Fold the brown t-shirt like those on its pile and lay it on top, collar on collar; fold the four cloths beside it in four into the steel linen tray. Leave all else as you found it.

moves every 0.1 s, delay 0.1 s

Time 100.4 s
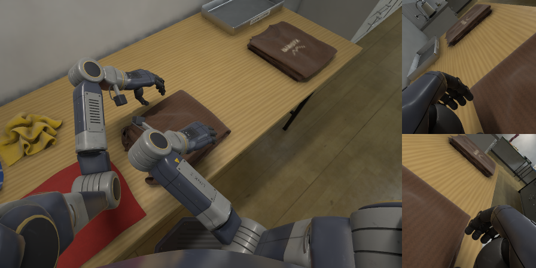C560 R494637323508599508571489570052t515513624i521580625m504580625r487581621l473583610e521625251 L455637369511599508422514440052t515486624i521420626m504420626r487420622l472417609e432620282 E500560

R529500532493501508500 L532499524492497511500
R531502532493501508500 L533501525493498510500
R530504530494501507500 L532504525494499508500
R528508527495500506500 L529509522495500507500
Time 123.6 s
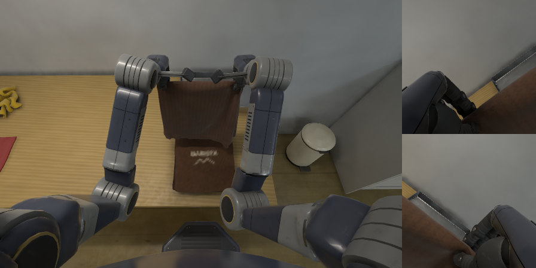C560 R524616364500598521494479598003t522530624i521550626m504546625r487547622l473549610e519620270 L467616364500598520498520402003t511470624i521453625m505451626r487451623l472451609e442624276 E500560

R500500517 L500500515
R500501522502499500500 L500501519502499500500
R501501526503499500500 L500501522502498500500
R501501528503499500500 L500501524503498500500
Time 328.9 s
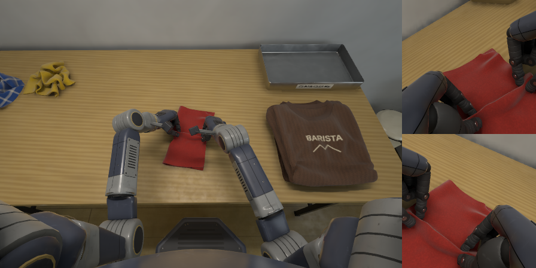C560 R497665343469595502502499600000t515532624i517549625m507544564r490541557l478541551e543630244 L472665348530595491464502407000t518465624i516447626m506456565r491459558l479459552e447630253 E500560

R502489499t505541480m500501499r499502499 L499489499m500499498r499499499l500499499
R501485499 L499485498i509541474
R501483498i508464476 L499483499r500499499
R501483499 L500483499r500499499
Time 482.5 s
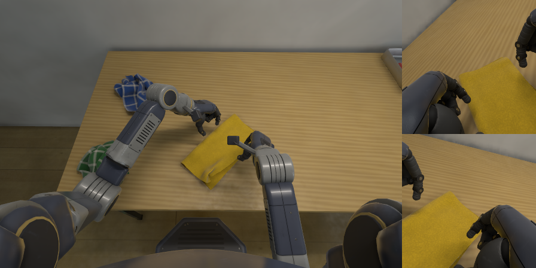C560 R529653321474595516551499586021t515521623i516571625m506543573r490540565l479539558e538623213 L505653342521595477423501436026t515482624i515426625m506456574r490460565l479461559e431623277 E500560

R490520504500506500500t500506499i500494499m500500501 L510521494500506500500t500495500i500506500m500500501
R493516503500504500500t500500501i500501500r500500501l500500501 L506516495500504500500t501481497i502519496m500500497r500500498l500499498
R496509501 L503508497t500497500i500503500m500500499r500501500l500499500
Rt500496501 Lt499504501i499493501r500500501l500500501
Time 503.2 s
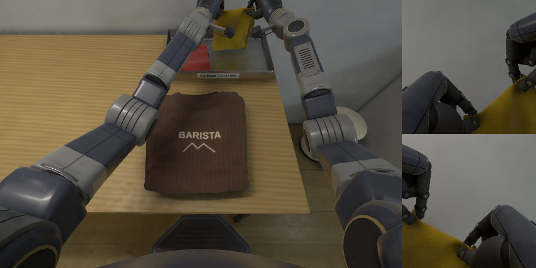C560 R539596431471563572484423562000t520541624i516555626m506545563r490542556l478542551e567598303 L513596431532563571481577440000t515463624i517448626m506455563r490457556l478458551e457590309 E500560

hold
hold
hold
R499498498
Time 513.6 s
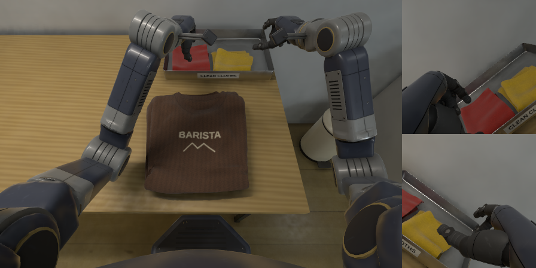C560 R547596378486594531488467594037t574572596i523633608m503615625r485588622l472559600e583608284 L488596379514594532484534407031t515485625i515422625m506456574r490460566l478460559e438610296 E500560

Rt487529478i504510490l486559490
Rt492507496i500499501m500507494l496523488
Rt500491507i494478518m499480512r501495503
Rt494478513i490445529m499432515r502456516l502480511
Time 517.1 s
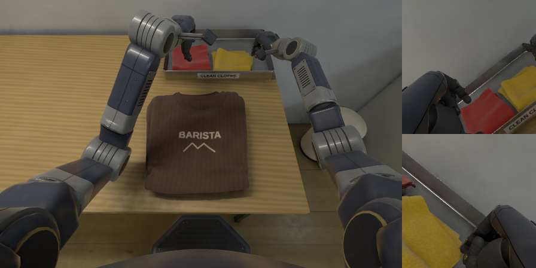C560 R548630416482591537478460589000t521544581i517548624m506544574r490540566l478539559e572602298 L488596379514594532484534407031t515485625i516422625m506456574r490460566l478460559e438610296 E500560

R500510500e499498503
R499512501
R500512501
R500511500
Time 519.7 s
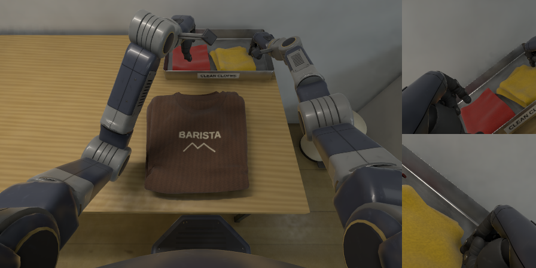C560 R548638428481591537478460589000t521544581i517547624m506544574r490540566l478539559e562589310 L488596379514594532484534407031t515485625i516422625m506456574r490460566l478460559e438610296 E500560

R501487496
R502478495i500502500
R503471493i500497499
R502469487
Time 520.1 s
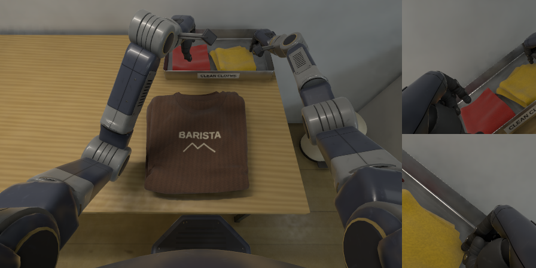C560 R549632426482591537478460589000t521544581i517551625m506544574r490540566l478539559e567591307 L488596379514594532484534407031t515485625i516422625m506456574r490460566l478460559e438610296 E500560

R502470481i500497499e524508486
R502474476
R501478473i500499500
R500484476i500499500
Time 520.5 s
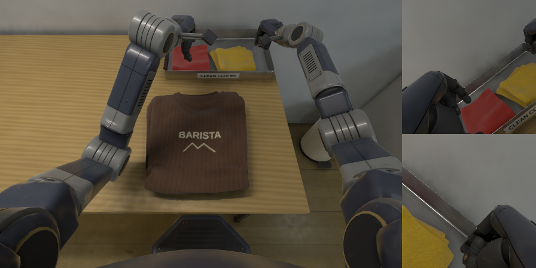C560 R550620418482591537478460589000t521544581i517548624m506544574r490540566l478539559e577597299 L488596379514594532484534407031t515485625i515422625m506456574r490460566l478460559e438610296 E500560

R500489482
R499494489i500499500
hold
Ri500501500
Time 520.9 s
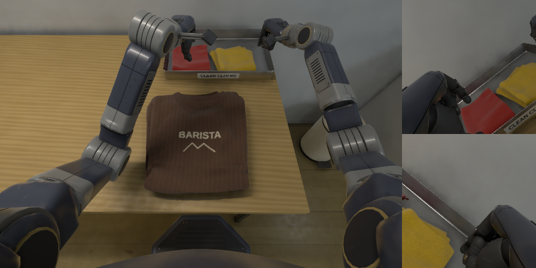C560 R550616412482591537478460589000t521544581i517547624m506544574r490540566l478539559e579599296 L488596379514594532484534407031t515485625i515422625m506456574r490460566l478460559e438610296 E500560

hold
hold
R500495499i500502501e500493502 L500495499e499496500
R500488499i500502501e500486502 L500488499e499488500
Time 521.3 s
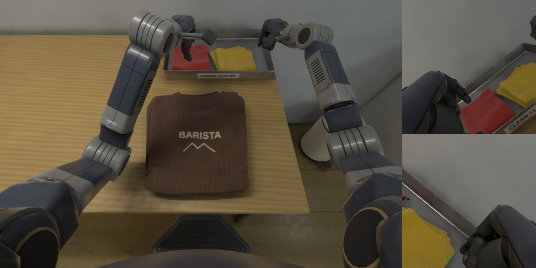C560 R550616412482591536478460589000t521544581i518546624m506544574r490540566l478539559e580598296 L488596379514594532484534407031t515485625i516422625m506456574r490460566l478460559e438610296 E500560

R500480499e500480502 L499480499e500481500
R499475498e499477502 L499475498e500478502
R499472498e500476503 L499472498e500476503
R499475499e499477502 L499476499e500477502
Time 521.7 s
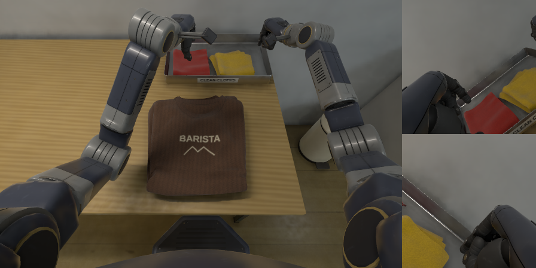C560 R550615412482591537478460589000t521544581i518548624m506544574r490540566l478539559e580597296 L488594379514594532484534407031t515485625i515422625m506456574r490460566l478460559e437608297 E500560

R499478499e499477502 L500479499e500479500
R499479499e499478502 L500479499e500479500
R500479499e499478502 L499479499e500479500
R499479498e499478502 L499479499e500479500
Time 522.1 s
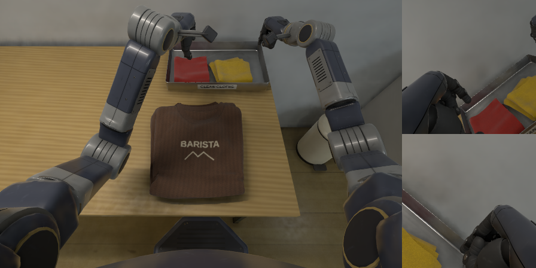C560 R550615412482591537478460589000t521544581i518548624m506544574r490540566l478539559e580597296 L488594379514594532484534407031t515485625i516422625m506456574r490460566l478460559e438608297 E500560

R499480498e499479501 L499480499e500480499
R499484499e498480501 L499485499e499482497
R500492499e498488501 L499492499e499490497
L499498499
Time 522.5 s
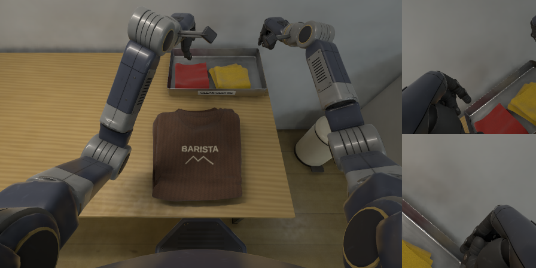C560 R550616412482591537478460589000t521544581i518548624m506544574r490540566l478539559e580599296 L487596379514594532484534407031t515485625i515422625m506456574r490460566l478460559e437610296 E500560

hold
hold
hold
R498497492500500501500 L493500494
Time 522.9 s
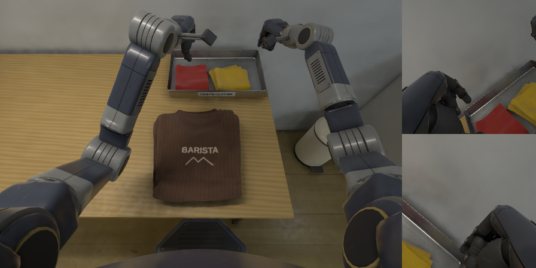C560 R550617412482591536478460589000t521544581i518548624m506544574r490540566l478539559e580599296 L487596379514594532484534407031t515485625i515422625m506456574r490460566l478460559e437610296 E500560

R498497485 L485501490
R498497477499499501500 L475503485
R497496471499498502500 L468505482499500500500
R496496467499498503500 L463507479498500500500
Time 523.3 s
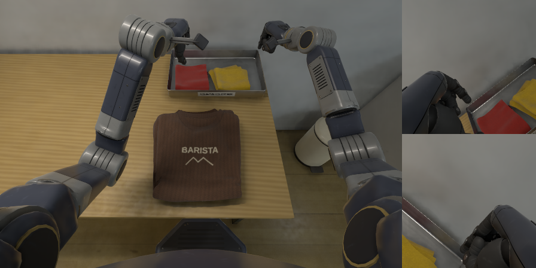C560 R550616405480591536478460589000t521544581i518548625m506544574r490540566l478539559e582604289 L480597375514594532484534407031t515485625i515422625m506456574r490460566l478460559e433615290 E500560

R496496464498498503500 L460507477
R496496463498498503500 L458508476498500500500
R497496462498498503500e503514477 L458508476
R497496462498498503500e502513477 L459508476498501501500
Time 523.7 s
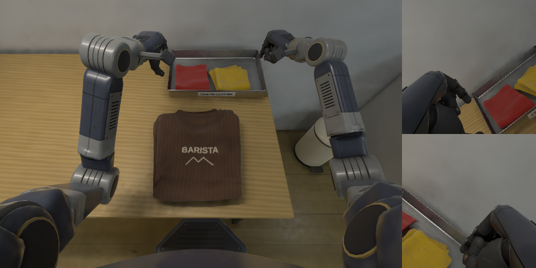C560 R548614390475591534478461589000t521544581i518548625m506544574r490540566l478539559e583612279 L462601365514594530484532407031t515485625i515422625m506456574r490460566l478460559e429621279 E500560

R497496463498498503500e499513477 L459507477
R496496463498498503500e497513477 L458507477
R496496462498498504500 L458507477498500500500
R496497462498498504500 L459508476
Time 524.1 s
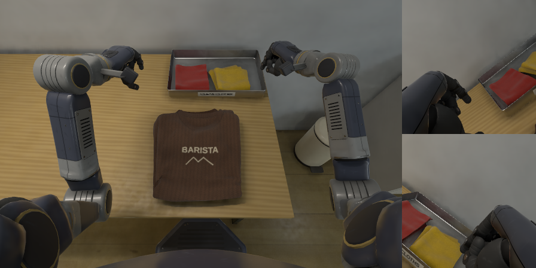C560 R547613374470590531477461589000t521544581i518548625m506544574r490540566l478539559e581618268 L444604356514595528483531406031t515485625i515422625m506456574r490460566l478460559e426625269 E500560

R497497463498498503500 L459507476498500501500
R497497463498498503500 L459508477
R497497463498497503500 L459507477498500500500
R497497465498497503500 L462507478
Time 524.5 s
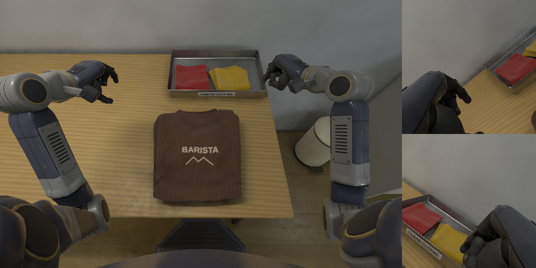C560 R545611358465589529477462590000t521544581i518548625m506544574r490540566l478539559e575624258 L427608346513596526483528406031t515485625i515422625m506456574r490460566l478460559e426627263 E500560

R497497469498498502500 L467506481
R498497476 L474505485499500501500
R499498483499499501500 L481503489
R500500491 L491501494499500500500
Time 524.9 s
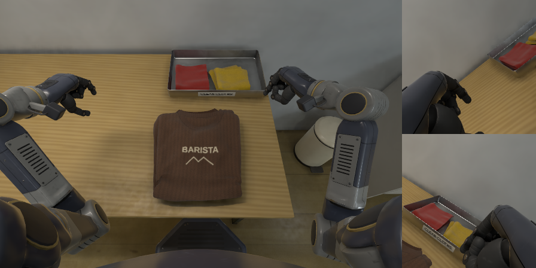C560 R544610346462589527476463590000t521544581i518548625m506544574r490540566l478539559e570627252 L414610339513596525483527405031t515485625i515422625m506456574r490460566l478460559e425627260 E500560

R500500497499499501500 L498500498
hold
hold
L500499499
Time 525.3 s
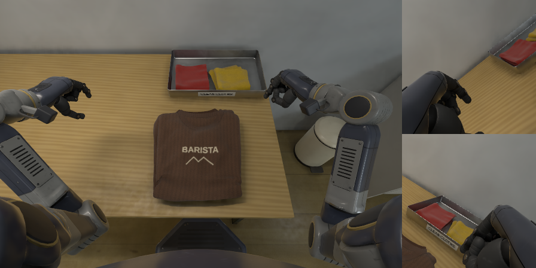C560 R544610345461588525476463590000t521544581i518548625m506544574r490540566l478539559e570627252 L412611338514596524483526405031t515485625i515422625m506456574r490460566l478460559e425627260 E500560

hold
hold
R501500499
hold
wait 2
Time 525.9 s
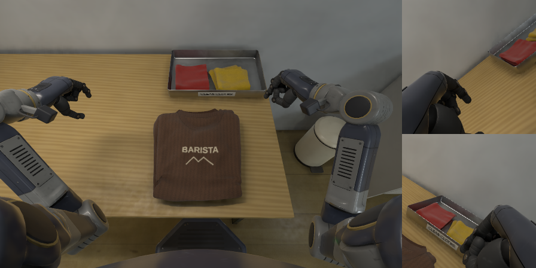C560 R544611345461588525476464590000t521544581i518548625m506544574r490540566l478539559e570627252 L412610338513596524483526405031t515485625i515422625m506456574r490460566l478460559e425627260 E500560

B500501500
B500504500
B500507500
B500511500
B499516500
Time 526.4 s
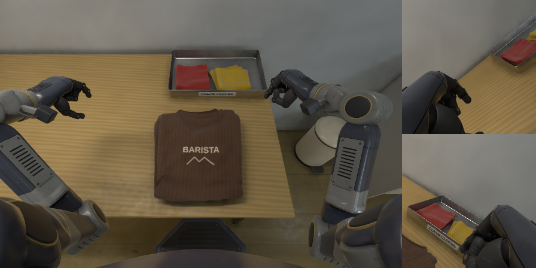C560 R544611345460588525476464590000t521544581i518548625m506544574r490540566l478539559e568627252 L412610338513596524483526405031t515485625i515422625m506456574r490460566l478460559e423627261 E500560

B499520500
R498499498 B499523500
B499527500
B499531500
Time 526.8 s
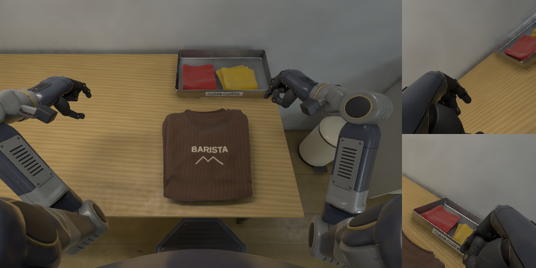C560 R544611345460588525476463590000t521544581i518548625m506544574r490540566l478539559e567627252 L412610338513596524483526405031t515485625i515422625m506456574r490460566l478460559e423627260 E500560

B499534500
B499537500
B499541499
B499544499
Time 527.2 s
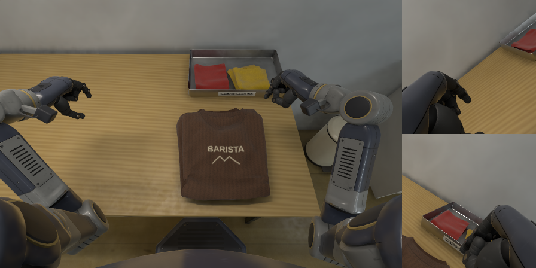C560 R544611345460588525476464590000t521544581i518548625m506544574r490540566l478539559e567627252 L412610338513596524483526405031t515485625i515422625m506456574r490460566l478460559e422627260 E500560

B499547500
B498550500
B498554500
B498556500
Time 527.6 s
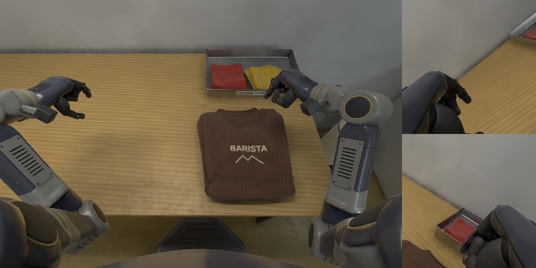C560 R544611345460588525476464590000t521544581i518548625m506544574r490540566l478539559e566627251 L412610338513596524483526405031t515485625i515422625m506456574r490460566l478460559e421627260 E500560

B498558500
B498561499
B499563499
B498565500
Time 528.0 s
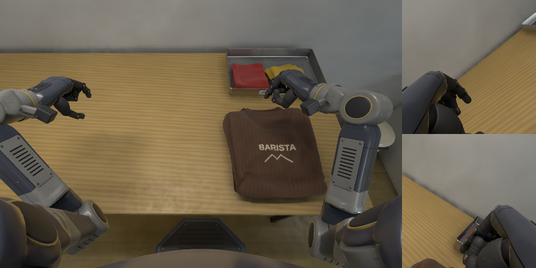C560 R544611345460588525476463590000t521544581i518548625m506544574r490540566l478539559e566627252 L412610338513596524483526405031t515485625i515422625m506456574r490460566l478460559e421627261 E500560

B498567500
B498568500
B498569500
B497571500
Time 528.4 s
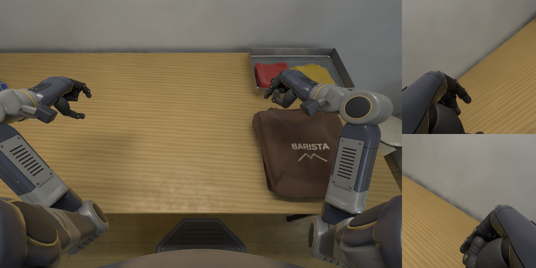C560 R544611345461588525476464590000t521544581i518548625m506544574r490540566l478539559e566627252 L412610338513596524483526405031t515485625i515422625m506456574r490460566l478460559e421627260 E500560

B498572499
B498573499
B498574500
B498574500
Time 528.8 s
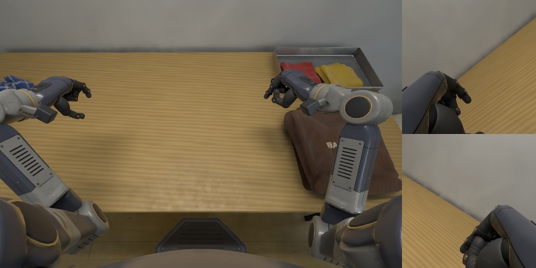C560 R544611345461588525476464590000t521544581i518548625m506544574r490540566l478539559e565627252 L412610338513596524483526405031t515485625i515422625m506456574r490460566l478460559e420627260 E500560

B498573500
B497573499
B497574499
B498573500
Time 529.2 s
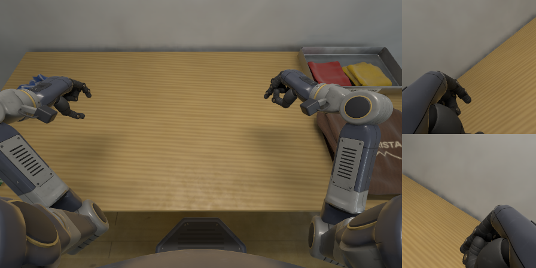C560 R544611345461588525476464590000t521544581i518548625m506544574r490540566l478539559e565627251 L412610338513596524483526405031t515485625i515422625m506456574r490460566l478460559e420627260 E500560

B498572500
B498571500
B498571499
B498569499
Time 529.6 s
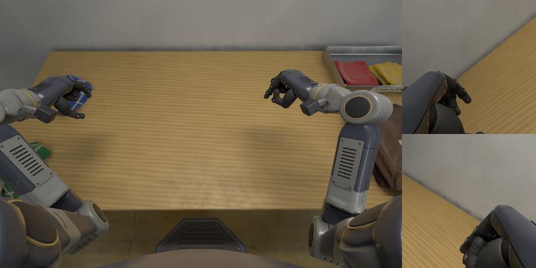C560 R544611345461588525476464590000t521544581i518548625m506544574r490540566l478539559e566627251 L412611338514596524483526405031t515485625i515422625m506456574r490460566l478460559e421627260 E500560

B498567500
B498565500
B498564500
B498562500
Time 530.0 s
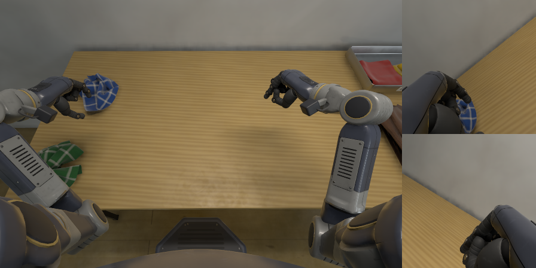C560 R544610345461588525476464590000t521544581i518548625m506544574r490540566l478539559e566627252 L412610338514596524483526405031t515485625i515422625m506456574r490460566l478460559e421627260 E500560

B498559500
B498557499
B498555499
B498552500
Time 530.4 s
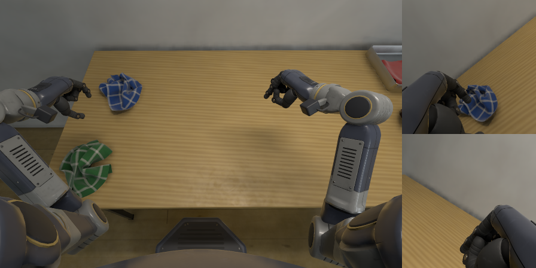C560 R544611345461588525476464590000t521544581i518548625m506544574r490540566l478539559e567627252 L412611338514596524483526405031t515485625i515422625m506456574r490460566l478460559e422627260 E500560

B499548500
B499545500
B499542500
B499539500
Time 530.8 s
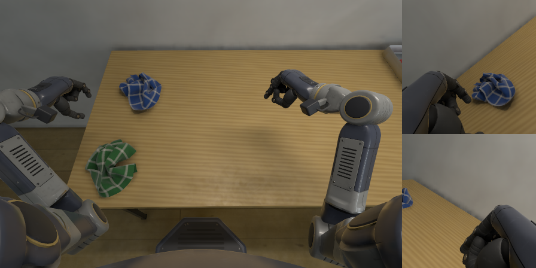C560 R544611345461588525476464590000t521544581i518548625m506544574r490540566l478539559e568627252 L412611338514596524483526405031t515485625i515422625m506456574r490460566l478460559e423627260 E500560

B499536500
B499532500
B499528500
B499524499
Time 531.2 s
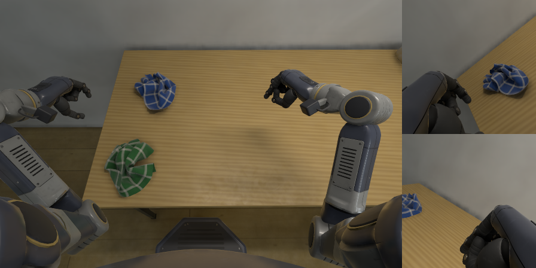C560 R544610345461588525476464590000t521544581i518548625m506544574r490540566l478539559e569627252 L412611338514596524483526405031t515485625i515422625m506456574r490460566l478460559e424627261 E500560

B499521499
B499517500
B500513500
B500509500
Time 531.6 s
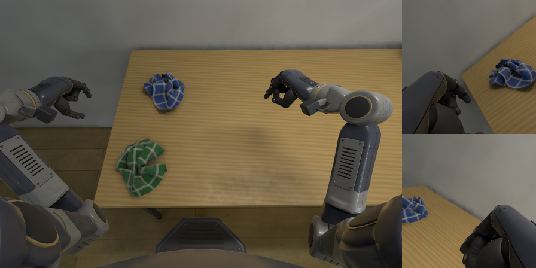C560 R544610345461588525476464590000t521544581i518548625m506544574r490540566l478539559e569627252 L412611338514596524483526405031t515485625i515422625m506456574r490460566l478460559e424627261 E500560

B500505500
hold
hold
hold
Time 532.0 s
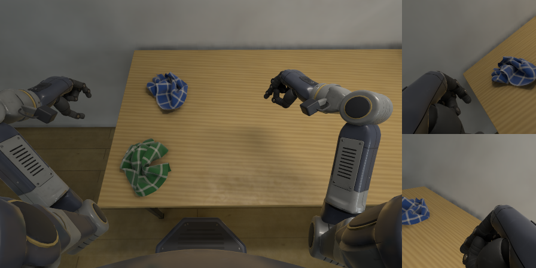C560 R544611345461588525476464590000t521544581i518548625m506544574r490540566l478539559e570627252 L412611338514596524483526405031t515485625i515422625m506456574r490460566l478460559e425627260 E500560

hold
hold
hold
Lt500502500i500497501m500500503
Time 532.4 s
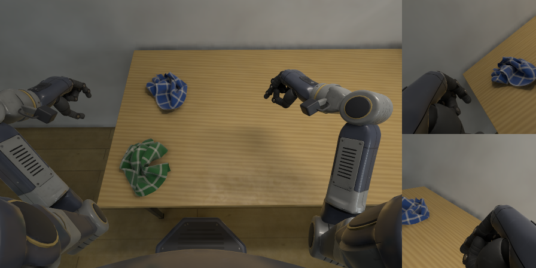C560 R544611345461588525476464590000t521544581i518548625m506544574r490540566l478539559e569627252 L412610338513596524483526405031t515485625i515422625m506456574r490460566l478460559e425627261 E500560

Lt500509501i501488502m499497518r500501509l501502503
Lt500519500i503481501m498484538r499493535l502503520
Lt500523499i505481499m498452546r497462553l498483543
Lt500518497i505484497m499442532r498437544l493447543
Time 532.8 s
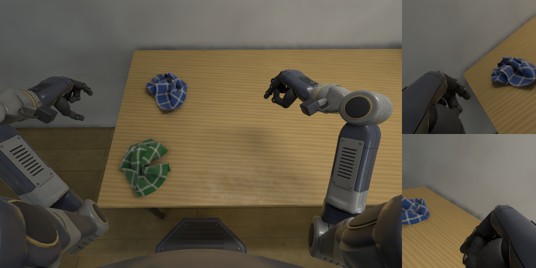C560 R544611345461588525476464590000t521544581i518548625m506544574r490540566l478539559e569627252 L412610338513596524483526405055t515498625i517406627m505449603r489460590l480464572e425627261 E500560

Lt500510498m500455512r499448522l490437523
Lm500478501r499467502l495457502
Lr500486498l500482495
Lt500496501i500503501m500501500r500495498l501500500
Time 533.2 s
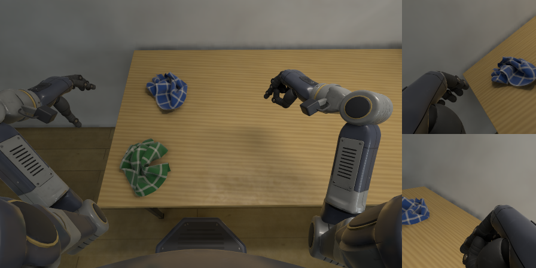C560 R544611345461588525476464590000t521544581i518548625m506544574r490540566l478539559e569627252 L412610338514596524483526405096t515512623i521394624m504395626r488398623l471403606e425627261 E500560

L503502495500502500500t500485501i500514501m500511499r500509499l501520504
L508507490499505500500t500485501i500516501l500506503
L513512485498508500500t500487500i500512500m500511500r500511500l501506502
L517516480497511499500t500488500i500511500m500512500r500511500l500505500
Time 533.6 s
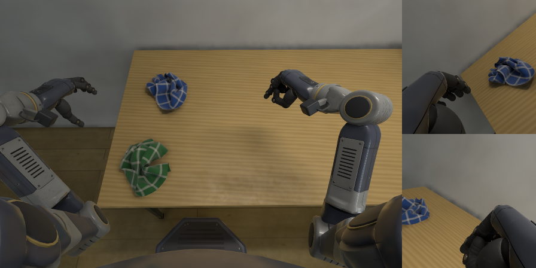C560 R544611345461588525476464590000t521544581i518548625m506544574r490540566l478539559e569627252 L414613335515596522478525406076t515498624i521409625m504404625r488404622l472411609e427628258 E500560

L521520475496514499500t500487500i500512500m500512500r500511500l500513500
L524523472496516499500t500487500i500512500m500512500r500511500
L526524470495517499500t500496500i500505500m500512500r500512500
L526524470495516499500t500498500i500505500m500505500r500505500
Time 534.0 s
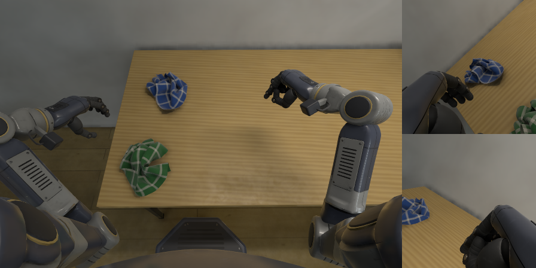C560 R544611345461588525476464590000t521544581i518548625m506544574r490540566l478539559e569627252 L424622324520597513459521411048t515484624i521422625m504419625r488418622l472423609e435630251 E500560

L524523472496515499500t500498500m500505500r500505500
L521521475496514499500t500496500m500501500r500503500
L517516480496512500500t499500500r500501500
L513512485497509500500t500495499i500503499m500502499r500501500
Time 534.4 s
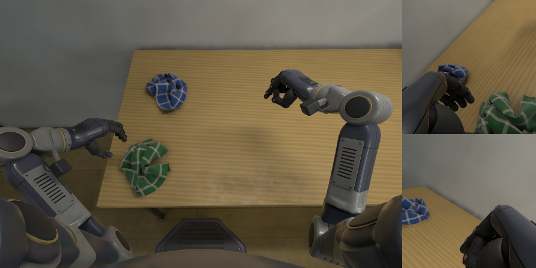C560 R544611345461588525476464590000t521544581i518548625m506544574r490540566l478539559e569627252 L434632312522597503440516421041t515481624i521426625m504425625r488424622l472423609e442630244 E500560

L508507491499505500500t500499500i499500500m500501500
Li500499500
hold
L499499499t500501500
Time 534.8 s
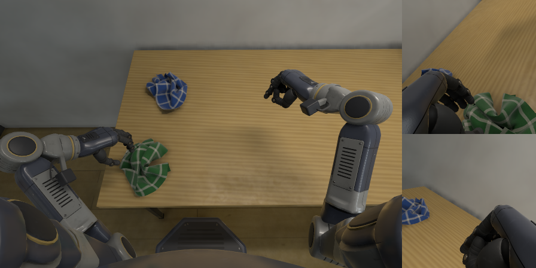C560 R544611345461588525476464590000t521544581i518548625m506544574r490540566l478539559e569627252 L437634309522598500435514425040t515480624i521426625m504426625r488425622l472423609e444630242 E500560

Lt500498500i500501500m500501500r500502500l501503500
L501501497501502501500t500495499i500503500r500504500l501504500
L503502495502504502500t500499500i500501500r500501500l500502500
L504504493504506504500t501494499i500503500m500502500r500503500l500502500
L506507490506508507500t502482496i500509498m500505499l500501500
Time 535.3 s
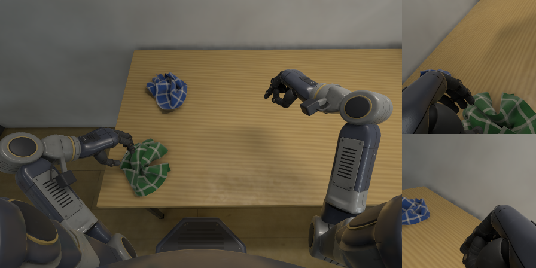C560 R544611345461588525476464590000t521544581i518548625m506544574r490540566l478539559e569627252 L437635308520598501432514428036t515478624i521427625m504427625r488427622l472426609e446630241 E500560

L506511489507510508500t500501500i500501500m499500500
L506515488507511509500t499505501i500499500m500501500
L506517489507512509500
L505519490508512509500
